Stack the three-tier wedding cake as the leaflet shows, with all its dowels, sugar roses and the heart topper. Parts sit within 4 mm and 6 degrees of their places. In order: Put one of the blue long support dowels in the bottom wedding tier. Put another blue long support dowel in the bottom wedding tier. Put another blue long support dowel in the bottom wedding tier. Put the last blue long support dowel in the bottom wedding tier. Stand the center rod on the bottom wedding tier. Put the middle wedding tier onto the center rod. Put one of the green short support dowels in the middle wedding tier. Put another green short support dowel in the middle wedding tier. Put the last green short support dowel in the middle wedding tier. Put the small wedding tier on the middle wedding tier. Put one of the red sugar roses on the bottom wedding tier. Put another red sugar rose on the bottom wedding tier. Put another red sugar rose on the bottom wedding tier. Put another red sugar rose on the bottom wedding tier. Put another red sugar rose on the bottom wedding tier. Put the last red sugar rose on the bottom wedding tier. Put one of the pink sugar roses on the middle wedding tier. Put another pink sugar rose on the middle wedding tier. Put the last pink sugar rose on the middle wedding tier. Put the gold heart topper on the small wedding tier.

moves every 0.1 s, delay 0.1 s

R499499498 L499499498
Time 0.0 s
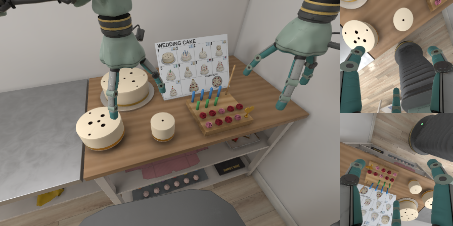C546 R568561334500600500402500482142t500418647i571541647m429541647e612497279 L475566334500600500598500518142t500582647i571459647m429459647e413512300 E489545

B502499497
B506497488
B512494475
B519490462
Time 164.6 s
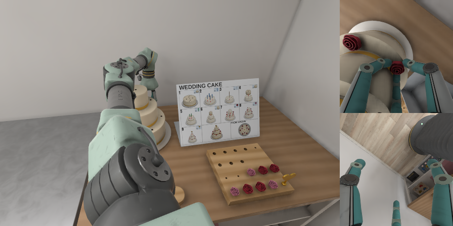C537 R612564174500600500468500595142t500418647i571541647m429541647e564500122 L474621432496599490537511592030t500525646i519490647m480489646e460556369 E570537

L509471500t500508500i509494500m493495500
L518467499500498500500t500506500m494496500
L527461492500497500500m495497500
L533455483500496500500
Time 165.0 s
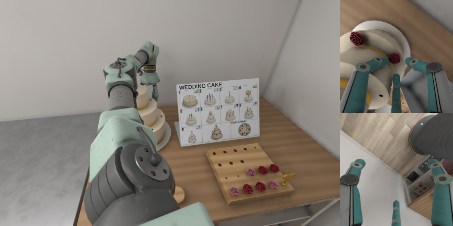C537 R612564174500600500468500595142t500418647i571541647m429541647e564500122 L477613432496599490537511592045t500532646i526485647m474485646e462556370 E570537

L533453471500496500500
L530455460500495500500
L526460451500495500500
L524466444499495500500e471477487
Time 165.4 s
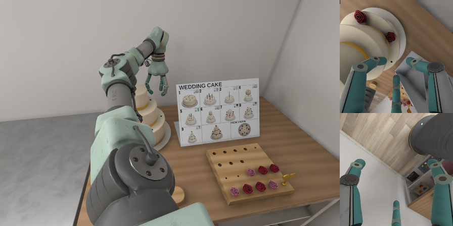C538 R611564174500600500468500595142t500418647i571541647m429541647e564500122 L489597424496599491532510594050t500533646i528483647m471484646e458552369 E570537

L523473440499495499500
L522480437498495499500
L523486436498495499500
L523491435498495500500
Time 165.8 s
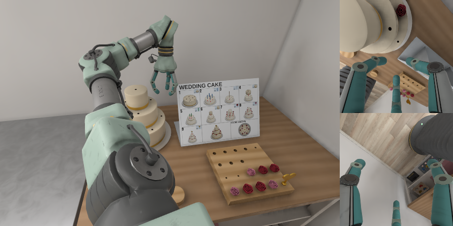C537 R611564174500600500468500595142t500418647i571541647m429541647e564500122 L497587405497600491527510596050t500533646i529483647m471484646e448545364 E570537

L525497436499494500500
L526502436499494500500
L529507437498494499500e506515505
L531511439498494499500e512517508
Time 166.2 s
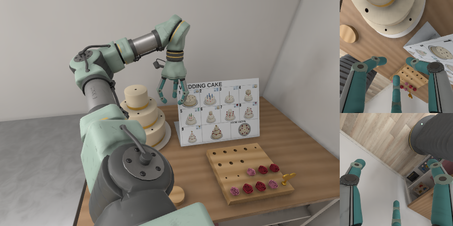C537 R612564174500600500468500595142t500418647i571541647m429541647e564500122 L505585383497599490520510597050t500533646i529483647m471484646e444546363 E570537

L534516442498494500500
L535519444499494500500
L537522447499494500500
L538524450499494499500
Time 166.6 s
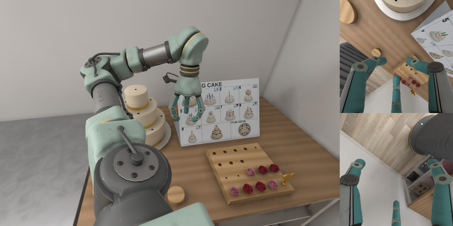C537 R612564174500600500468500595142t500418647i571541647m429541647e564500122 L516590362498599489513511599050t500533646i529483647m471484646e450551366 E570537

L540527453498494499500
L542529456499493499500
L544530459499493500500
L545532462499493500500
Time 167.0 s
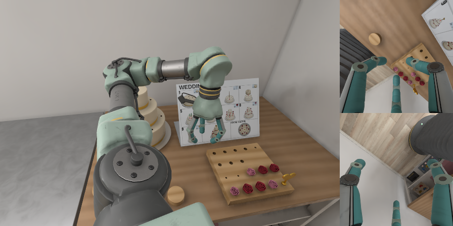C537 R611564174500600500468500595142t500418647i571541647m429541647e564500122 L530600345499599488506512599050t500533646i529483647m471484646e464555371 E570537

L547533466499493500500e559520506
L548534468499493499500e559523501
L549534472500493499500
L549535474500493499500
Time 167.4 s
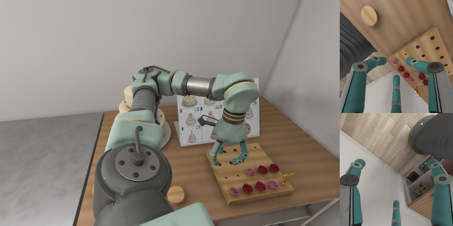C537 R611564174500600500468500595142t500418647i571541647m429541647e564500122 L546612332500599487498513599050t500533646i529483647m471484646e485563372 E570537

L547535479500493499500e551524491
L543534483499493499500
L531530489
L518526494500497499500
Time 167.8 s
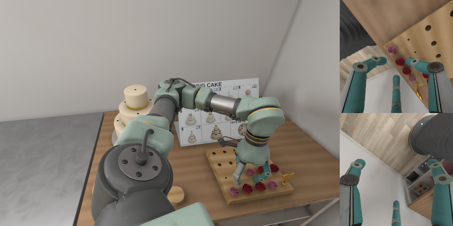C537 R611564174500600500468500595142t500418647i571541647m429541647e563500122 L565626324501599486488514598050t500533646i529483647m471484646e506573369 E570537

L507516498500498499500
hold
hold
hold
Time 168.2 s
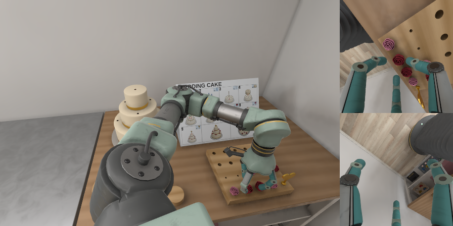C537 R611564174500600500468500595142t500418647i571541647m429541647e563500122 L568632322502599486486514598050t500533646i529483647m471484646e507576368 E570537

hold
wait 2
L499499501
hold
L499499501
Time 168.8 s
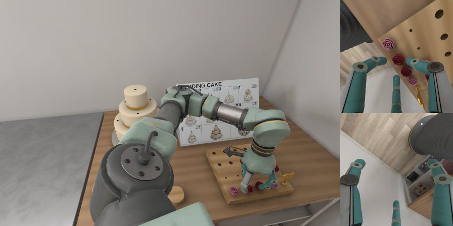C537 R611564174500600500468500595142t500418647i571541647m429541647e563500122 L568632323502599486486514598050t500533646i529483647m471484646e507576368 E570537

hold
hold
L500506500t500496500i495503499m504502500
L500514500
L500521500i495503500m504502500
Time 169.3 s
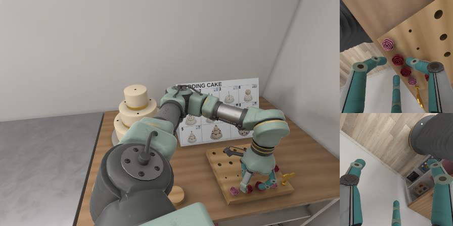C537 R611564174500600500468500595142t500418647i571541647m429541647e563500122 L568633323502599486486514598046t500531646i527485646m473485646e507577368 E570537

L499522500t500496500i496502500m504502500
L499516500i497502500m504502500
Lt500496500i496502500m504502500
Lt500496500i496502500m504502500
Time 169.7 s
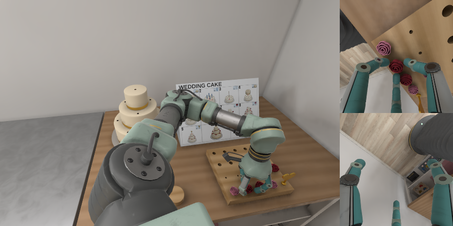C537 R611564174500600500468500595142t500418647i571541647m429541647e563500122 L568640323502599486486514598037t500527646i522487646m477487646e506580367 E570537

Li496502500m504502500
Lt500496500i496502500m504502500
L499497499t500500501i499501499m501501499
L499487499t500497499i495503498m505503498
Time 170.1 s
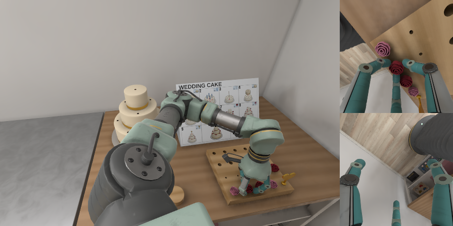C537 R611564174500600500468500595142t500418647i571541647m429541647e563500122 L569640323502599486486514598030t500523646i519489647m480488647e506580367 E570537

L499475500t500493497i491506496m509505496
L498464501500502500500t500491496i489506495m511506495
L496458503500505500500
L488454510500511500500
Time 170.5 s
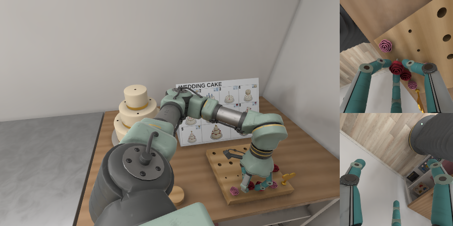C537 R611564174500600500468500595142t500418647i571541647m429541647e563500122 L568634323502599486487514598027t500523646i518489646m481489646e507577367 E570537

L479453520500517500500t500493497m509506496
L468456529500521500500
L459461534500523500500
L453466537500524500500
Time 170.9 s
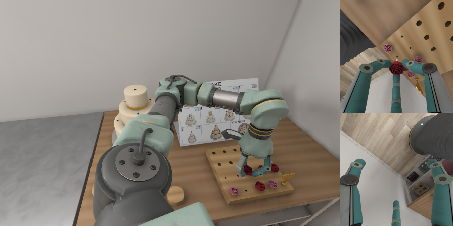C537 R611564174500600500468500595142t500418647i571541647m429541647e563500122 L562618329500599486504514599027t500523646i518489646m481489646e501567371 E570537

L450469538500524501500
L449472538500524501500
L448475538500524501500
L448478539500524500500
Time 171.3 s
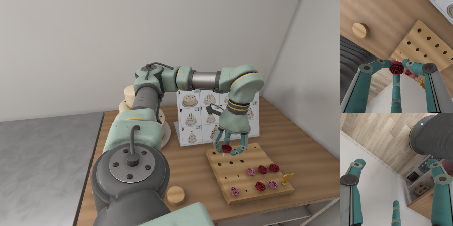C537 R611564174500600500468500595142t500418647i571541647m429541647e564500122 L546607343496599487532514594027t500523646i518489646m481490646e482559373 E570537

L447480540500524500500i491507496
L447482541501523500500
L447484542501523500500
L449486544501523501500
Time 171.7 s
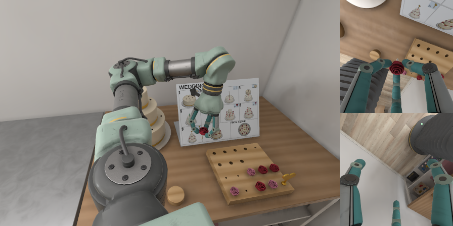C537 R611564174500600500468500595142t500418647i571541647m429541647e564500122 L528600358493599488557514581027t500523646i518490646m481490646e464555370 E570537

L450489545500523501500
L452492548500523501500
L454495550500523500500
L457498552501523500500
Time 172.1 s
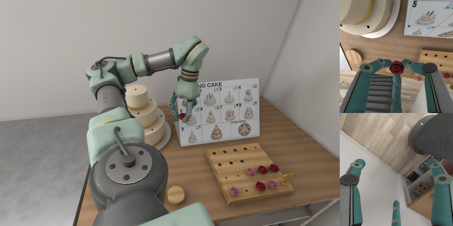C537 R611564174500600500468500595142t500418647i571541647m429541647e564500122 L511596375490599491576514563027t500523646i518490646m481490646e450553366 E570537

L460502555501523500500
L465509557501523501500
L471516557501522501500
L479525550501521500500
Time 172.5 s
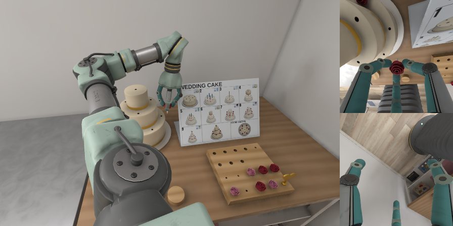C537 R612564174500600500468500595142t500418647i571541647m429541647e564500122 L497597395488599494591514540027t500523646i518490646m481490646e444550363 E570537

L486532541501519500500
L492533526501515500500
L497530514501510500500
L499518504
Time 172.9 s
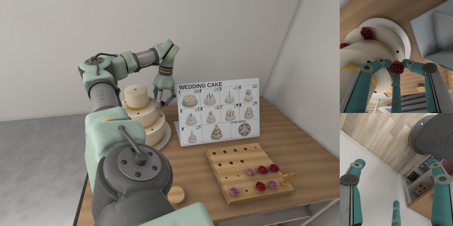C537 R612564174500600500468500595142t500418647i571541647m429541647e564500122 L491609411486599497598514517027t500523646i518490646m481490646e448551365 E570537

L500508500
hold
hold
L499498499500501500500
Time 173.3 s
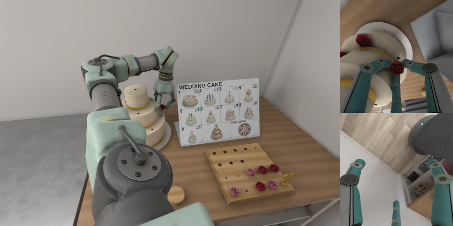C537 R611564174500600500468500595142t500418647i571541647m429541647e564500122 L491613412486599498598514514027t500523646i518490646m481490646e448552365 E570537

hold
hold
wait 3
L500498498
L500498497
